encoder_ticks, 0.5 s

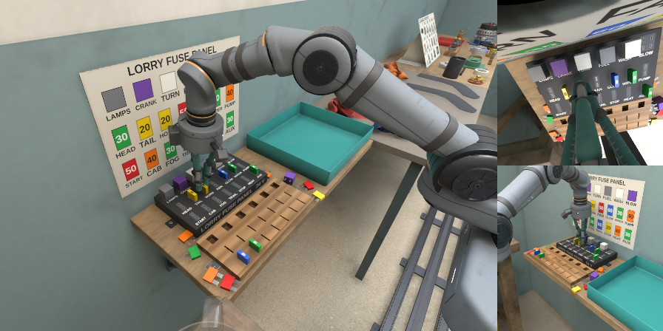R joints -4 -15 56 58 -21 71 -29, 707 174 56, 10 1 -99, 49 -87 4, 11. Torso joints 725. Base. Camera 265 519 542, 50 -62 -61, -76 -65 3
2003,1874,2689,2703,1806,2854,1714,11,725,0,0,2048

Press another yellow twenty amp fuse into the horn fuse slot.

2001,1878,2695,2694,1806,2859,1710,26,726,0,0,2048
